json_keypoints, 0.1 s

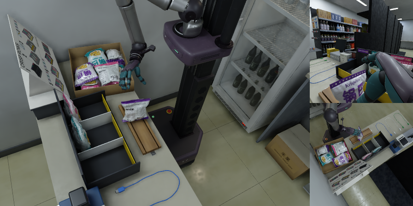R 370 100 1039, 9 77 -63, 82 30 49, 96, tips 15 -32 112, 21 106 124, 4 108 125, -12 107 122, -28 105 102. Base. Camera 683 838 1896, -32 -55 -77, -90 42 8
{"arm": {"points": [359.5, 7.6, 1114.7, 322.8, 82.4, 1010.7, 417.9, 117.6, 1067.1], "thumb": [14.8, -31.6, 111.6], "index": [21.1, 106.4, 123.9], "middle": [4.2, 108.4, 124.5], "ring": [-12.4, 106.8, 121.7], "little": [-28.3, 104.7, 102.0]}, "base": [0.0, 0.0, 0.000]}

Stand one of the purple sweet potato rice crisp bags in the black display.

{"arm": {"points": [364.7, 22.0, 1129.8, 331.9, 80.0, 1014.4, 414.3, 133.4, 1076.0], "thumb": [14.8, -31.4, 111.0], "index": [21.1, 101.4, 125.9], "middle": [4.2, 102.4, 125.5], "ring": [-12.4, 101.8, 121.7], "little": [-28.3, 102.7, 103.3]}}
